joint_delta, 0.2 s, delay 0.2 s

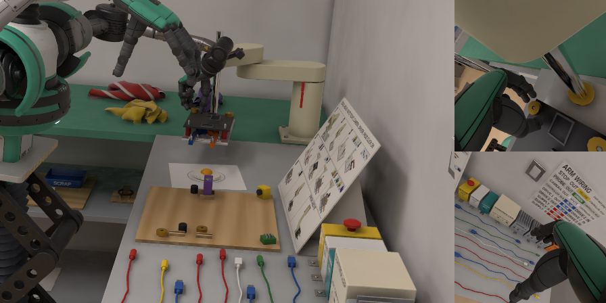R joints 12 98 35 94 98 -95 9, 394 -472 456, 0 0 -100, 100 0 0, 96, tips 15 -12 123, 21 106 124, 4 106 125, -13 107 122, -28 104 102. L joints 108 79 -112 89 -106 115 -30, 367 556 136, 1 1 -100, 80 -60 0, 32, tips 15 -23 125, 23 -71 126, 6 -70 125, -10 -40 66, -21 -39 59. Torso joints 294. Base. Camera 566 -1638 713, -4 95 -31, 99 7 8

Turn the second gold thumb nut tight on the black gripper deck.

R499500499500500501500500t500500500i500500500m500500500r500500500l500500500 L508486485476525503530499t500500500i500500500m500500500r500500500l500501501 B500500500
